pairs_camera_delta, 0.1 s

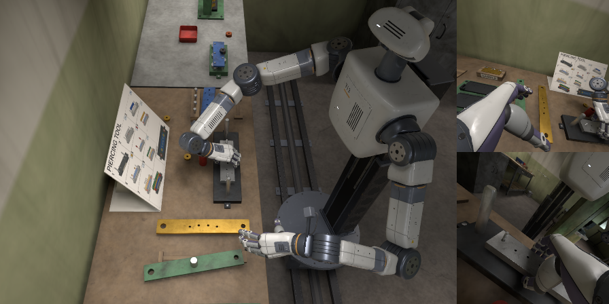R -7 35 1459, 14 52 84, 98 -20 -4, 50, tips 15 15 124, 21 82 126, 4 80 125, -12 79 122, -28 75 109. L 95 229 1083, -31 -18 93, 93 -26 26, 96, tips 15 12 123, 21 -106 124, 4 -106 125, -13 -107 122, -28 -104 102. Base. Camera 1219, 4 -61 -79

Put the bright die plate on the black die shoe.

R: position x=+1 y=+3 z=+6 rotation rx=+0.2 ry=+0.9 rz=-0.5 grip=-14 thumb thumb_x=+0 thumb_y=+3 thumb_z=+0 index index_x=+0 index_y=-1 index_z=+0 middle middle_x=+0 middle_y=-1 middle_z=+0 ring ring_x=+0 ring_y=+0 ring_z=+0 little little_x=+0 little_y=+0 little_z=+0 | L: position x=-1 y=+0 z=+0 | base forward=+0 left=+0 turn_left=+0.0
